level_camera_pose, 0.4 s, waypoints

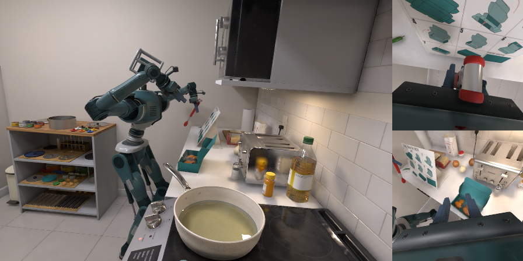R -70 100 1044, 62 62 49, 63 -1 -78, 36. L 25 246 1677, 28 96 -3, -11 0 -99, 14. Base. Camera 470, 1 24 97, 100 -6 0
R483525511562562549563499422036 L506561669528596497489500401014 B500500500

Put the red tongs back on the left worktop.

L506561669528596497489500401009 B502530497
